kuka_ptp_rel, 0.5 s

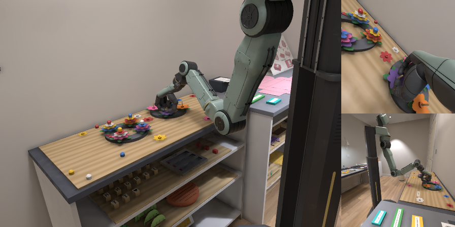R joints 61 15 109 19 -91 -26, 416 -432 36, 0 0 -100, 88 -48 0, 8, tips 22 37 129, 24 76 131, 8 52 87, -13 48 77. Torso joints 575. Base. Camera 324 800 514, 6 -93 -37, -100 -4 -6

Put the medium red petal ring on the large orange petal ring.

PTP_REL {A1 0.01, A2 0.90, A3 1.19, A4 0.03, A5 -1.98, A6 0.66}
GRIP(7.0)
SET_ring({ring_x 0.0, ring_y -0.6, ring_z 1.5})
